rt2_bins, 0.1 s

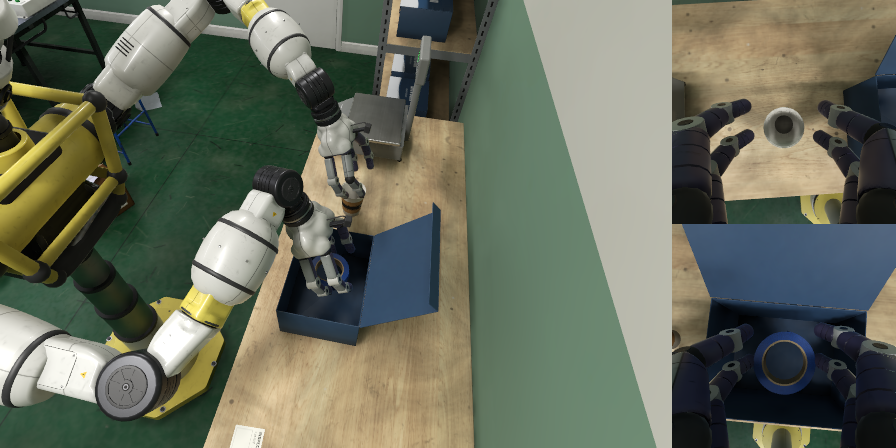R 833 69 154, 43 5 -90, 12 -99 0, 100, tips 29 -63 234, 29 63 235, -29 65 235, -29 -64 235. L 824 416 169, 43 -2 -90, -6 -100 0, 110, tips 29 68 234, 29 -67 235, -29 -67 235, -29 67 235. Camera 916 -504 1061, -10 62 -78, 98 21 4

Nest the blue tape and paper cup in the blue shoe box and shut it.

0 128 128 113 128 128 128 128 128 128 128 128 128 128 128 127 128 128 128 128 130 128 116 128 128 128 117 128 128 128 128 128 128 128 128 128 128 128 128
